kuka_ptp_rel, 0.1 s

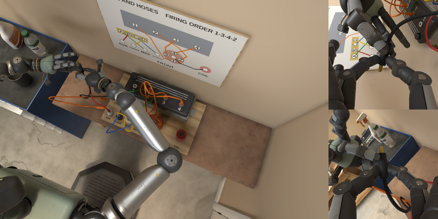R joints 87 31 -78 98 -30 8 -144, 613 133 338, 24 91 -33, 69 -40 -61, 7, tips 0 -13 143, 23 93 137, 0 12 146, -23 94 137. L joints 73 70 -67 108 -21 26 76, 620 161 346, 43 -89 -18, 0 19 -98, 8, tips 0 13 145, 23 -77 145, 0 -13 147, -23 -78 145. Torso joints 702. Base. Camera 308 -400 1309, 27 11 -96, 38 -93 0

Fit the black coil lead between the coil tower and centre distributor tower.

R: GRIP(0.0)
R: SET_index({index_x 0.0, index_y -1.9, index_z 1.5})
L: GRIP(7.9)
